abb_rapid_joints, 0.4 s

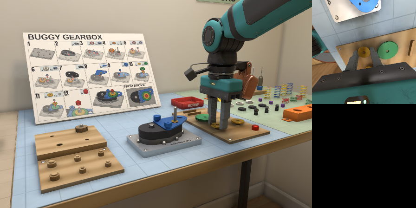R joints 25 -17 130 0 67 87, 417 -165 828, 0 0 -100, 93 -36 0, 35. Camera 132 411 1044, 64 -73 -26, -75 -66 0
MoveAbsJ [24.7,-17.1,129.8,-0.1,67.5,86.6], vmax, fine, tool0;
g_MoveTo 34.9;

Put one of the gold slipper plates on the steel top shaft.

MoveAbsJ [23.5,-17.6,128.3,-0.1,69.6,87.8], vmax, fine, tool0;
g_MoveTo 26.7;
